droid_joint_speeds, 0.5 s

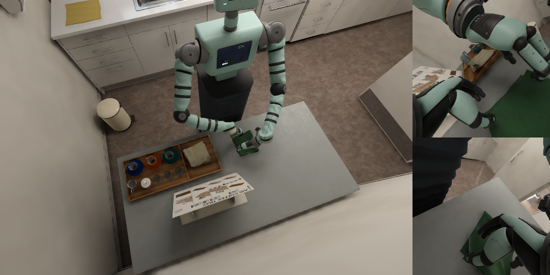R joints 43 33 -77 90 79 -52 -15, 336 -39 886, 0 -13 -99, -1 99 -13, 42, tips 13 12 105, 18 66 105, 4 66 106. L joints 42 9 -49 50 99 -61 -55, 445 -35 890, 0 -12 -99, 0 99 -12, 37, tips 13 -15 104, 18 -64 105, 3 -66 105. Torso joints 441. Base. Camera 772 -377 2066, -38 11 -92, 32 95 -2

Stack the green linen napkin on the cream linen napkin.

[0.04, -0.22, 0.04, -0.18, 0.04, 0.06, -0.06, 0.50, 0.000, 0.000, 0.000, 0.000, 0.003, 0.000, 0.000, -0.001, 0.000, -0.08, 0.26, -0.03, 0.34, -0.05, -0.09, 0.20, 0.51, 0.000, 0.010, 0.001, -0.001, -0.007, 0.001, 0.000, -0.002, 0.001, 0.000, 0.000, 0.000, 0.000]
